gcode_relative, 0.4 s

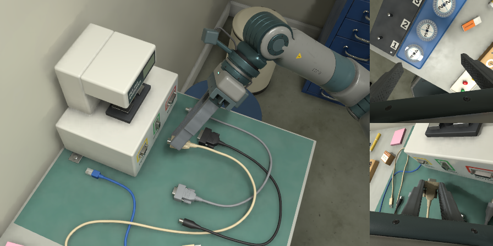R 337 -625 60, 71 24 -66, -31 -74 -60, 31. L 653 -51 163, 0 0 -100, 0 -100 0, 128. Camera 478 -270 707, -21 -50 -84, -95 32 5

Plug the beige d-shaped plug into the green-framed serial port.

T1 G91 G1 X-5.4 Y-3.4 Z5.0 A13.9 B-6.2 C-5.2 S21.0
